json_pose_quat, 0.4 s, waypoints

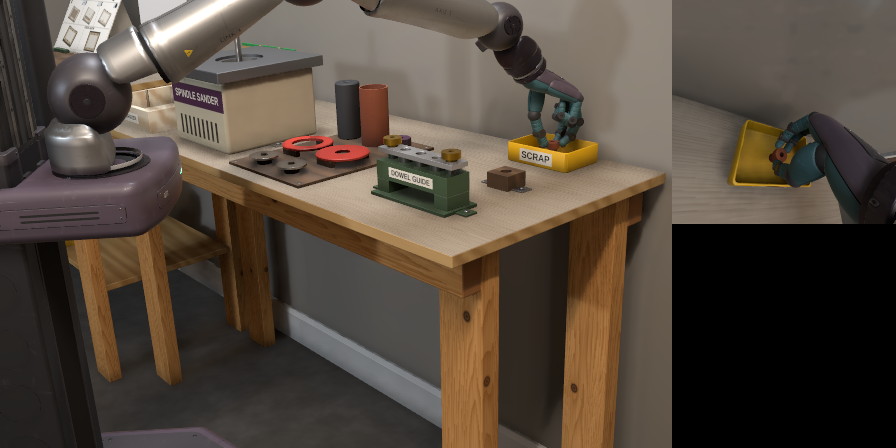R 783 238 40, 0 0 -100, 96 29 0, 17, tips 15 31 124, 24 62 125, 6 63 125, -10 43 56, -22 41 51. Base. Camera 411 -1158 421, -1 94 -34, 100 -1 -6
{"arm": {"position": [0.783, 0.238, 0.040], "rotation": [0.001, 0.594, 0.804, -0.001], "gripper": 0.017, "thumb": [0.015, 0.031, 0.124], "index": [0.024, 0.062, 0.125], "middle": [0.006, 0.063, 0.125], "ring": [-0.010, 0.043, 0.056], "little": [-0.022, 0.041, 0.051]}, "base": [0.000, 0.000, 0.000]}

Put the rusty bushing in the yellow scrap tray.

{"arm": {"gripper": 0.025, "thumb": [0.015, 0.028, 0.124], "index": [0.024, 0.067, 0.125], "middle": [0.006, 0.067, 0.125], "ring": [-0.010, 0.042, 0.058], "little": [-0.021, 0.041, 0.052]}, "base": [0.000, 0.000, 0.001]}
